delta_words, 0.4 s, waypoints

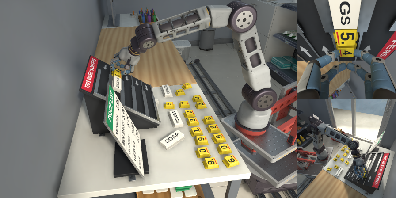R -162 456 981, -56 72 41, -81 -57 -10, 31, tips 18 -23 146, 18 24 146, -18 8 141, -18 -7 141. Base. Camera 629, -2 55 84, 100 4 0

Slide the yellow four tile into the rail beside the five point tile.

R right 1 down 2 near 18 close 15t500512496i500482494m500499500r500501500 B500500500
